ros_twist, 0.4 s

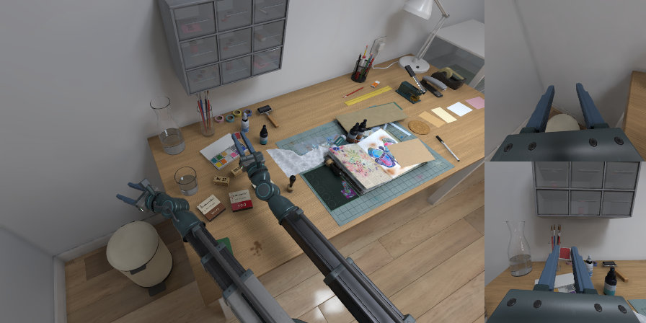R 641 555 189, 73 67 13, 68 -73 -9, 23. L 353 873 92, 13 95 -28, 99 -14 -1, 44. Camera 38 325 845, 59 21 -78, 33 -94 -1

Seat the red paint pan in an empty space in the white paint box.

right_twist: {linear: {x: 0.013, y: 0.105, z: -0.111}, angular: {x: -0.43, y: 0.21, z: 0.46}}
right_gripper: {position: 0.017}
left_twist: {linear: {x: 0.000, y: 0.000, z: 0.000}, angular: {x: 0.00, y: 0.00, z: 0.00}}
left_gripper: {position: 0.044}
